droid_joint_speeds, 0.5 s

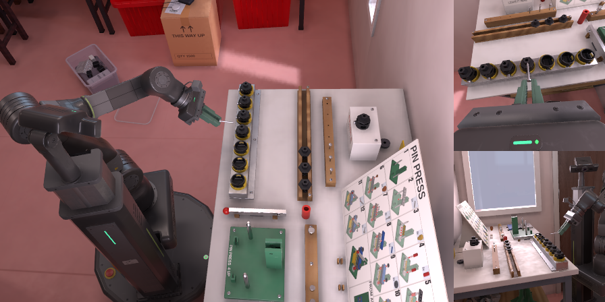R joints 57 -11 116 -40 53 68, 90 -348 105, -19 -64 -75, -96 29 0, 9. Torso joints 177. Base. Camera -758 -384 1155, 57 1 -82, -13 -99 -11

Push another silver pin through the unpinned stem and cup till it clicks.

[0.07, 0.05, 0.36, -0.35, -0.44, 0.31, 1.00, 0.000, 0.000, 0.000, 0.000]
